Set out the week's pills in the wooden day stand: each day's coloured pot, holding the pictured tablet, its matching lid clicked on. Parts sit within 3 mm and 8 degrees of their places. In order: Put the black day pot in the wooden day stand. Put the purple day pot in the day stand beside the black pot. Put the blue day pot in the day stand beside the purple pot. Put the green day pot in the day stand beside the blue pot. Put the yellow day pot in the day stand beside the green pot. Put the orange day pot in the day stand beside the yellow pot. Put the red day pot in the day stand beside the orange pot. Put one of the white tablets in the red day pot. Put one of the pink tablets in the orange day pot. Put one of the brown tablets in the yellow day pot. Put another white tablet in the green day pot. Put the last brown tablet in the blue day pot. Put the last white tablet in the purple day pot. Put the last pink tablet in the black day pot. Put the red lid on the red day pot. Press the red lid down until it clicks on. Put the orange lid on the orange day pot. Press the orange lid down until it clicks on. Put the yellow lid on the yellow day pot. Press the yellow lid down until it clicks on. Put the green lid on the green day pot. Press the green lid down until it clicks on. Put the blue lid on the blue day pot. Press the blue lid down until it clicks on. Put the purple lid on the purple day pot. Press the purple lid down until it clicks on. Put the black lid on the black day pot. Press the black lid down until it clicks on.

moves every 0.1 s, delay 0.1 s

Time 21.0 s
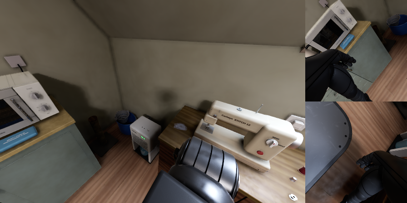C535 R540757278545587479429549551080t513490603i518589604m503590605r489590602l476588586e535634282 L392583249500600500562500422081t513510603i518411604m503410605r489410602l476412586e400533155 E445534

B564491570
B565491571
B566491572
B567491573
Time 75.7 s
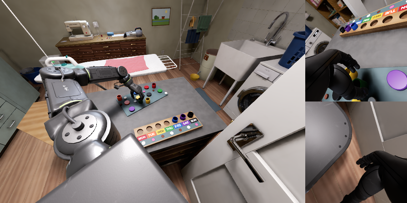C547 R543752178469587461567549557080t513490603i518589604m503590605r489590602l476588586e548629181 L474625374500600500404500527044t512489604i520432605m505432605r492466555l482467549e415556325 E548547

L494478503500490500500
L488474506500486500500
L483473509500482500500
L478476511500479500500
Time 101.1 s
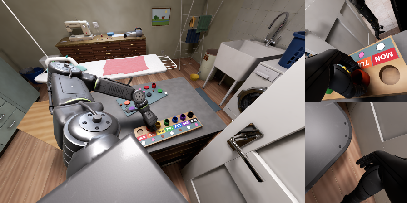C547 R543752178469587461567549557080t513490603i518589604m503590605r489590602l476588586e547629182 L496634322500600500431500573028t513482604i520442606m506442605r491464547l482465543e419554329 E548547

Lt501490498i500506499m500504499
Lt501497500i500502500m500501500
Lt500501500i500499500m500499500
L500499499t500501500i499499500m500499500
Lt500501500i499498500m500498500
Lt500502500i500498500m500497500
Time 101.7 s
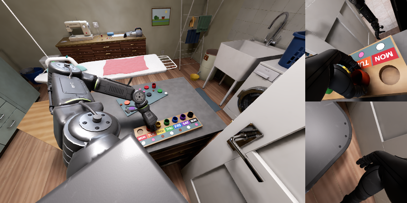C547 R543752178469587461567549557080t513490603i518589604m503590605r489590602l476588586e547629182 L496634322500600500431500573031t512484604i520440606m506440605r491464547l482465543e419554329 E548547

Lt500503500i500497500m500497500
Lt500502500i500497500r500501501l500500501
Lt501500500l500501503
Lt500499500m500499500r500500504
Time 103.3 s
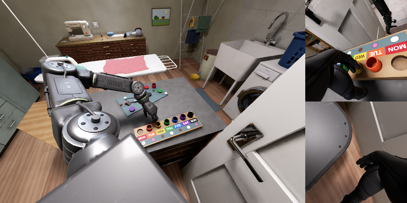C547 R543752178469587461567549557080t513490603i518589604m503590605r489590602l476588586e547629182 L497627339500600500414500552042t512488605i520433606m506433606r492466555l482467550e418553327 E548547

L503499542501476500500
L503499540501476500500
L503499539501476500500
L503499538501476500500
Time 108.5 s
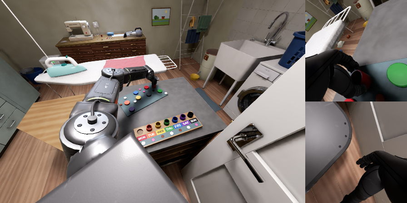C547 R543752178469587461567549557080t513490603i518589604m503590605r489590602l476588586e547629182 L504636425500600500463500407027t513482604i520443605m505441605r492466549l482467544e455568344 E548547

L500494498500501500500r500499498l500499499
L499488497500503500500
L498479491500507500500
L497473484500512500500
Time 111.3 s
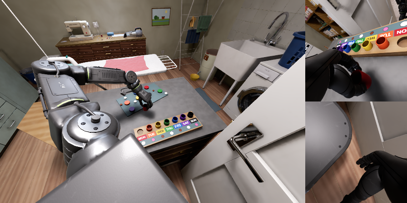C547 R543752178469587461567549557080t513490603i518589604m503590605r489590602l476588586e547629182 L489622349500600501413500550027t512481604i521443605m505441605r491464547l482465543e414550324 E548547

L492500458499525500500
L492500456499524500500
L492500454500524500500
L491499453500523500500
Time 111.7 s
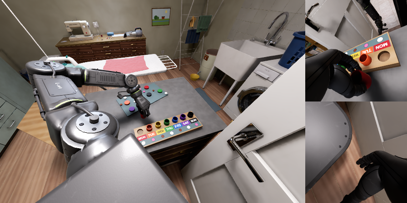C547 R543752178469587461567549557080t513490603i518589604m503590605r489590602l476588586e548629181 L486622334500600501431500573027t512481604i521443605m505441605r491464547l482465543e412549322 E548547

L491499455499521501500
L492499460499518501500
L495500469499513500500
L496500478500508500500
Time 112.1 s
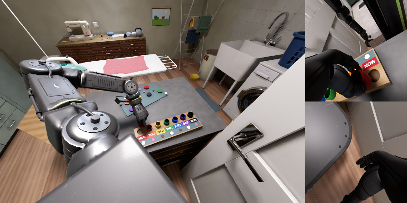C547 R543752178469587461567549557080t513490603i518589604m503590605r489590602l476588586e548629182 L483622320500600500449500586027t512481604i521443605m505441605r491464547l482465543e411548320 E548547

L498500488500504500500
hold
hold
hold
hold
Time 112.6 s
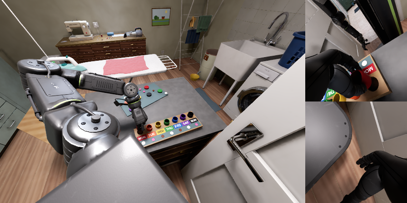C547 R543752178469587461567549557080t513490603i518589604m503590605r489590602l476588586e548629182 L482623318500600500452500588027t512481604i521443605m505441605r491464547l482465543e411547320 E548547

hold
hold
L501500499
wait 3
L499506498
L499513498
L499518498
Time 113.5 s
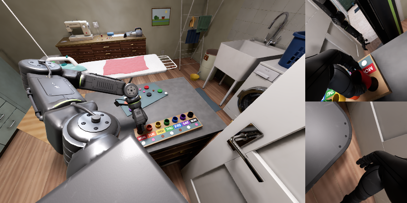C547 R543752178469587461567549557080t513490603i518589604m503590605r489590602l476588586e548629182 L482625317500600500452500588027t512481604i521443605m505441605r491464547l482465543e411548320 E548547

L499520499
L499519499
L500517499
L500514499
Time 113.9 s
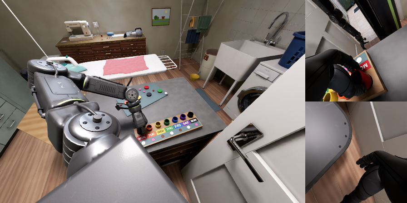C547 R543752178469587461567549557080t513490603i518589604m503590605r489590602l476588586e548629182 L482631317500600500452500588027t512481604i521443605m505441605r491464547l482465543e413549323 E548547

L500511499
hold
hold
hold
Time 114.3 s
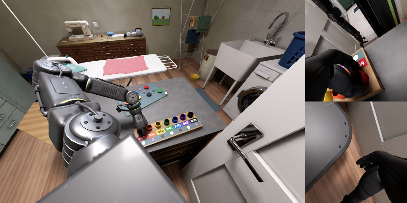C547 R543752178469587461567549557080t513490603i518589604m503590605r489590602l476588586e548629182 L482634317500600500452500588029t512483604i520442605m505440605r491464547l482465543e414550324 E548547

Lt500486497i498507498m500506498
Lt500495499i499502499m500502499
Lt500501500i500499500m500499500
Lt500501500i501499500m500499500
Lt500502500i501498500m500498500
Lt500502500i500498500m500498500
Lt500503500i500497500m500497500
L501499499t500502500i500496500m500498500r500500501l500500501
Lt501500500i499497500m500499500r500501504l500501503
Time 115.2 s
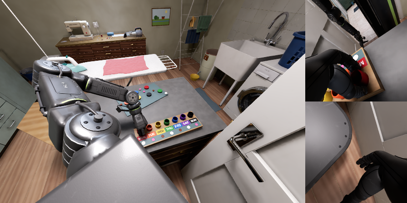C547 R543752178469587461567549557080t513490603i518589604m503590605r489590602l476588586e548629182 L482634317500600500452500588037t512486604i521437605m505436605r491464548l481465543e414550324 E548547

Lr500501503l501503504
L500498499r500502505l500501503
L500494499r500500503
L500490499r500499503l500500501
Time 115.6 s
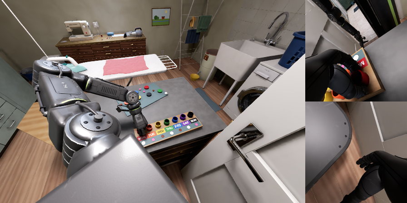C547 R543752178469587461567549557080t513490603i518589604m503590605r489590602l476588586e548629181 L482634317500600500452500588036t513485604i520436605m505436605r492466552l481467547e414550323 E548547

L500482501r500500502l501500501
L500475503
L500476508l500500501
L500482513r500500501l500500501
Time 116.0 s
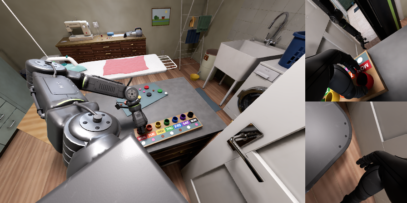C547 R543752178469587461567549557080t513490603i518589604m503590605r489590602l476588586e548629182 L482627318500600501452500588036t513485604i520436605m505436605r492466554l482467548e412548321 E548547

L501491515l500500501
L501496513r500500501l500500501
L500499508l500500501
L500499503
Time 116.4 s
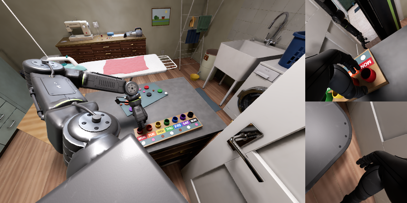C547 R543752178469587461567549557080t513490603i518589604m503590605r489590602l476588586e548629181 L482624323500600500452500588036t513485604i520436605m505436605r492466555l482467549e412548321 E548547

hold
Ll501500501
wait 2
Lt500501500i500499500m500501500
Lt500506501i499492501m500508497
Lt499515501i496483501m499521483
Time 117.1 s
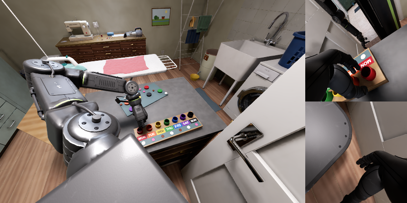C547 R543752178469587461567549557080t513490603i518589604m503590605r489590602l476588586e548629182 L482624323500600500452500588037t513485604i520436605m505437605r492466555l482467550e412548321 E548547

Lt500521499i495479499m500525466
Lt500519498i495483497m500517467
Li496491498m501506479
Lm501502491
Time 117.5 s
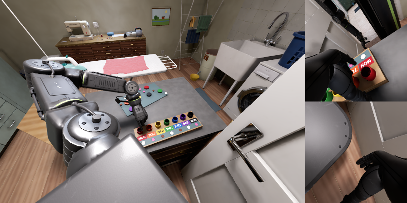C547 R543752178469587461567549557080t513490603i518589604m503590605r489590602l476588586e548629182 L482624323500600500452500588057t512507604i514413604m505463570r492466555l482467550e412548321 E548547

Lm500501495
Lm500500496
L500500502t500492500i500505501
L499500506500499500500t500489497i500510496
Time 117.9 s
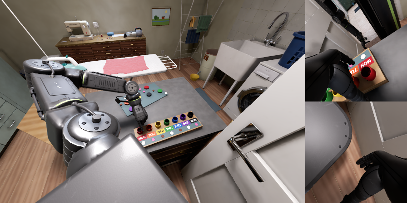C547 R543752178469587461567549557080t513490603i518589604m503590605r489590602l476588586e548629182 L482624324500600500452500588057t513508604i513414605m505464563r492466555l482467550e412548321 E548547

L497500515500497500500t500488493i500512491
L494499525500494500500t500488488i500509488
L491499537500491500500t500488489i500509489e499504501
L488499549500487500500t501488493i501510494
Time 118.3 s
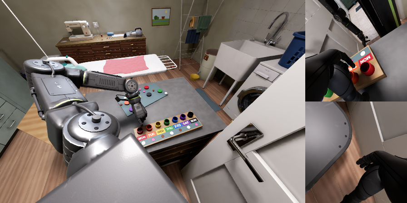C547 R543752178469587461567549557080t513490603i518589604m503590605r489590602l476588586e548629182 L481624330500600500448500586035t513493595i513428596m505464563r492466555l482467550e412549322 E548547

L486500558500484500500t500496499i500499500
L485500562501481501500t501495499i501505499m500500499r500500499l500500499
L485500564501480501500m500500499r500501500l500501500
L485500565501479500500t500498499
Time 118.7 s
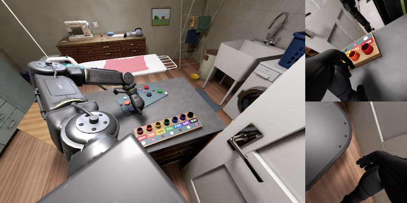C547 R543752178469587461567549557080t513490603i518589604m503590605r489590602l476588586e547629182 L475625352500600499431501572021t514484591i514437592m505464562r492466555l482467550e414551324 E548547

L485503564501479500500t500501500m500500501
L485509562501480500500i500501500m500500501
L487516555501483501500t500497499i500505499m500500499r500499499l500499499
L489522543502486501500t500499500i499500500m500499500r500499500l500499500
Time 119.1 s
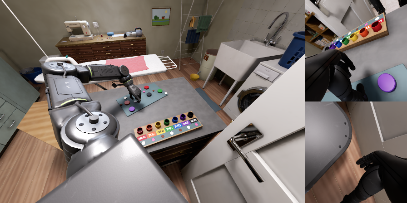C547 R543752178469587461567549557080t513490603i518589604m503590605r489590602l476588586e547629182 L471626372501600499417501555021t514485591i514439591m505464563r492467556l482468550e421555330 E548547

L493522529502490501500t500496499i500503499m500500499r500500499
L496519516502494501500t500500501i500498501m500500501r500500501
L498513507
hold
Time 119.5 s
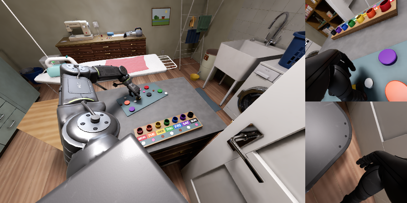C547 R543752178469587461567549557080t513490603i518589604m503590605r489590602l476588586e547629182 L468634382500600500411500546017t514482590i514440591m505463562r492466555l482467550e426558333 E548547

L500502499500499500500t500501500
hold
hold
hold
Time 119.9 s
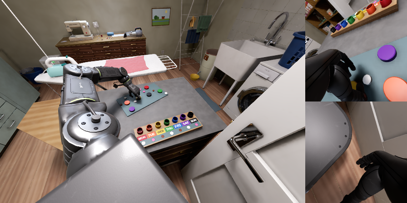C547 R543752178469587461567549557080t513490603i518589604m503590605r489590602l476588586e547629182 L468635382500600500411500545019t514483591i514439592m505463563r492466556l482467550e426559334 E548547

L499506497
L499513496
L499518496
L500519498
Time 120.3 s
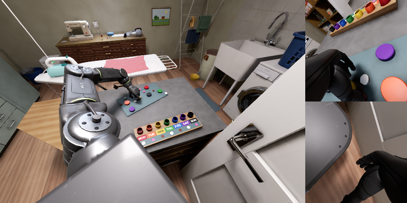C547 R543752178469587461567549557080t513490603i518589604m503590605r489590602l476588586e547629182 L468639382500600500411500545019t514483591i514439592m505463563r492466556l482467550e427560334 E548547

L500516499
L500513499
L500508499
Lt500497500i500503500
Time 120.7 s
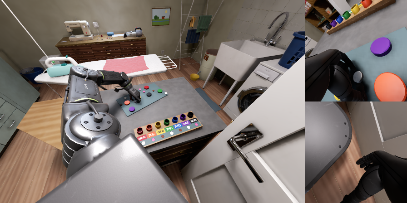C547 R543752178469587461567549557080t513490603i518589604m503590605r489590602l476588586e547629182 L468644382500600500411500545019t514483591i514439591m505463563r492466556l482467550e429562335 E548547

L500502499t501495500i500505500
hold
Li501505501
Lt500498500i500504501
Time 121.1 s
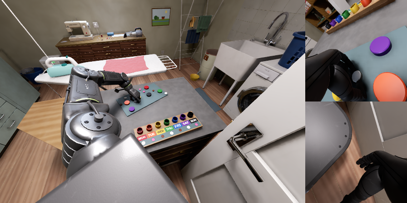C547 R543752178469587461567549557080t513490603i518589604m503590605r489590602l476588586e547629182 L468644382500600500411500545012t514478591i514444591m505463563r492466556l482467550e430562336 E548547

Lt500498500i500504501
Lt500501500i500501500
Lt500499499i500502499m500500498r500500498l500500499
Lm500500497l500500498
L500499498t500497499i500503499r500500497
L500494498500501500500i500503500m500500497l501500498
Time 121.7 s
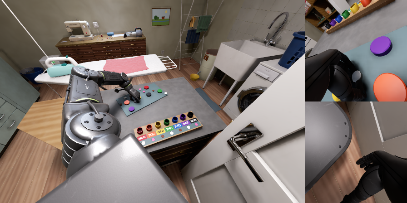C547 R543752178469587461567549557080t513490603i518589604m503590605r489590602l476588586e547629182 L468645382500600500411500545010t514478590i515446591m505463560r492466554l482467549e430562335 E548547

L501486496500503500500
L502475491501505500500m500500497r500500498l500500498
L505467481501508500500
L508463468500512500500
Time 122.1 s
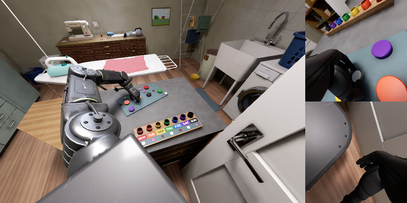C547 R543752178469587461567549557080t513490603i518589604m503590605r489590602l476588586e547629182 L469638379500600501413500549010t514477590i515446592m505463557r492466551l482467546e426558333 E548547

L510468455499515500500i501504498m500500499r500499498l500499499
L513477444499518500500
L514487438499520500500
L515494435499521500500e484492485
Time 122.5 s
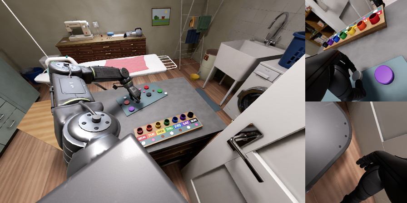C547 R543752178469587461567549557080t513490603i518589604m503590605r489590602l476588586e547629182 L472629365500600501423499563009t514477590i515446591m505463556r492465550l482466545e418552327 E548547

Re500500501 L515497434499521500500
L516499434499521499500
L515499435499520499500
L515500435499519500500
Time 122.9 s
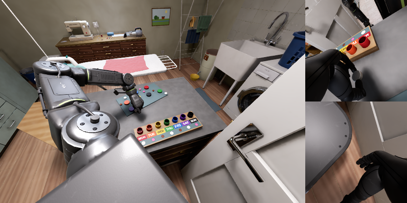C547 R543752178469587461567549557080t513490603i518589604m503590605r489590602l476588586e547629182 L478629340500600501443499582009t514477590i515446591m505463556r492465550l482466545e414550323 E548547

L514499441499516500500
L512499448499513500500
L509499460499509499500
L506500472499506500500
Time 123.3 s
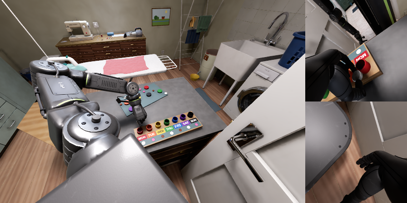C547 R543752178469587461567549557080t513490603i518589604m503590605r489590602l476588586e547629182 L482628323500600501457499590009t514477590i515446591m505463556r492465550l482466545e414550323 E548547

L504500483
hold
hold
hold
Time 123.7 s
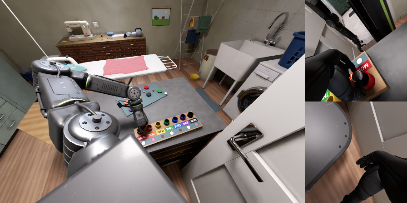C547 R543752178469587461567549557080t513490603i518589604m503590605r489590602l476588586e547629182 L483629318500600501460499592009t514477590i515446591m505463556r492465550l482466545e414550324 E548547

hold
L500505499
L500510499
L500512499
L501511499
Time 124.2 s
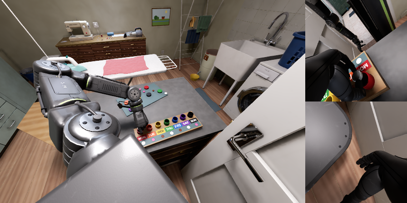C547 R543752178469587461567549557080t513490603i518589604m503590605r489590602l476588586e547629182 L483631318500600500460500592009t514477590i515446591m505463556r492465550l482466545e415551325 E548547

L501508499
Lt500499500i500503499
L500502499i500501500
Lt500501500i500499500
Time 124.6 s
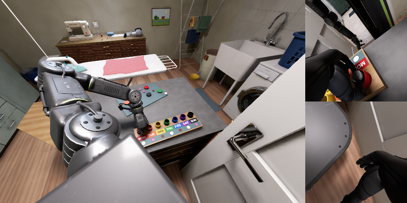C547 R543752178469587461567549557080t513490603i518589604m503590605r489590602l476588586e547629182 L483633318500600500460500592010t514477590i515446591m505463556r492465550l482466545e416552325 E548547

Lt500502500i500499500
Lt500503500i500498500
Lt500503500i500497500
Li500497500
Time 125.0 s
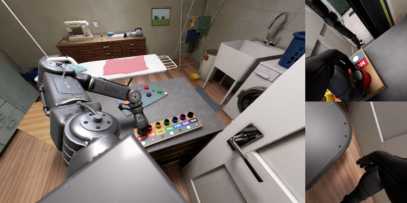C547 R543752178469587461567549557080t513490603i518589604m503590605r489590602l476588586e547629182 L483634318500600500460500592013t514479591i515444591m505463556r492465550l482466545e416552325 E548547

Li500497500
hold
hold
hold
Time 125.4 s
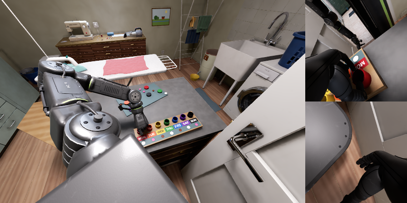C547 R543752178469587461567549557080t513490603i518589604m503590605r489590602l476588586e547629182 L483634318500600500460500592016t514481591i515441591m505463556r492465550l482466545e416552325 E548547

hold
L500499500
L501496500i499499501
L502491499500499500500i499500501
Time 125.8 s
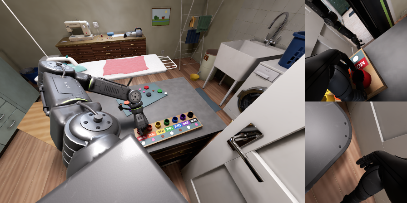C547 R543752178469587461567549557080t513490603i518589604m503590605r489590602l476588586e547629182 L483633318500600500460500592016t514481591i515441591m505463556r492465550l482466545e416551325 E548547

L509485497500496500500m500500503r500500502l500500501
L518482496500492500500m500500504r500502503
L531484495500488500500m500500505r500502503l500500501
L539489494500485499500r500501503l500500501
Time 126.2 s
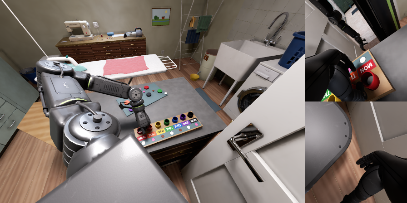C547 R543752178469587461567549557080t513490603i518589604m503590605r489590602l476588586e547629182 L489628317499600500453499588016t514481591i514441592m505463560r492467552l482466546e416551326 E548547

L541494493500485499500m500500502r500499503l500501503
L538497493500487499500m500500501
L529498495500491499500m500500501l501501503
L519499496
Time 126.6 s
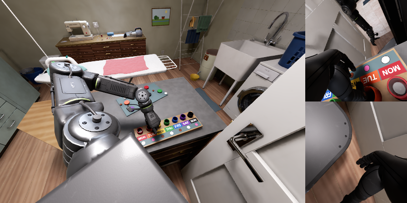C547 R543752178469587461567549557080t513490603i518589604m503590605r489590602l476588586e547629182 L501627315500600500440500580016t514481591i514441592m505463562r492466555l482467549e422555331 E548547

L510499497500497500500
hold
hold
hold
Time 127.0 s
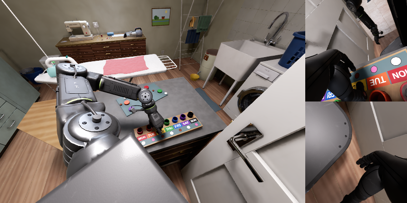C547 R543752178469587461567549557080t513490603i518589604m503590605r489590602l476588586e547629182 L504627314500600500438500578016t514481591i514441592m505463562r492466555l482467550e423556332 E548547

hold
L498497500501501500500t499505500i499495499
L495494501501501501500t498510501i499489500
L489494504502500501500t499513506i499484506
L484496505502500502500t499515511i499483513
